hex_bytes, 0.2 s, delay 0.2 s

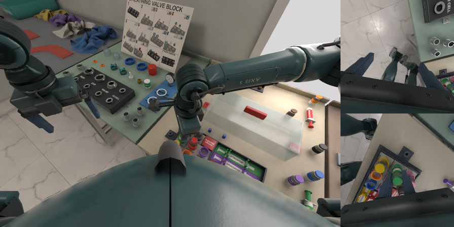R 42 397 229, -1 100 1, -18 -1 98, 23. L -269 314 221, 0 100 -1, 91 1 41, 110. Base. Head 0 52. Camera 1312, 0 79 62, 100 0 0

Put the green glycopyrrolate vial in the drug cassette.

800800839800800800D6F800800800800800800000800800800800800
